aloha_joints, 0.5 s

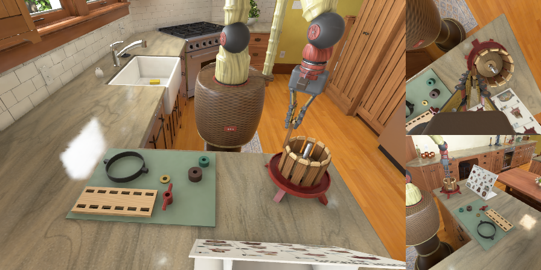R joints -23 -5 35 108 -2 41 -124, 455 167 267, 0 -1 -100, 53 85 -1, 10. Torso joints 413. Base. Camera 1028 -127 653, -79 -1 -62, -2 100 1
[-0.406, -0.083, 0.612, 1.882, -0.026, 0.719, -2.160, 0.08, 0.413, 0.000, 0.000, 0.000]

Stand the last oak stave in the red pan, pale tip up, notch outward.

[-0.407, 0.006, 0.697, 1.871, -0.023, 0.548, -2.159, 0.00, 0.413, 0.000, 0.000, 0.000]
